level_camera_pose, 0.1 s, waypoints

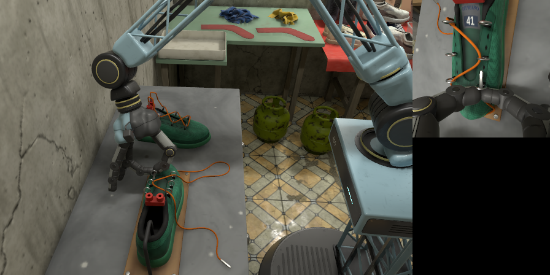R -128 627 588, 29 90 -34, -96 28 -6, 0, tips 0 -11 160, 30 108 169, 0 8 162, -30 109 170. Camera 701, 1 65 76, 100 -1 0
R468657397529590466404528494000t500500500i500500500m500500500r500500500

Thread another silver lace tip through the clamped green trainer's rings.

R468657396t500501497i500502499m500498496r500505496
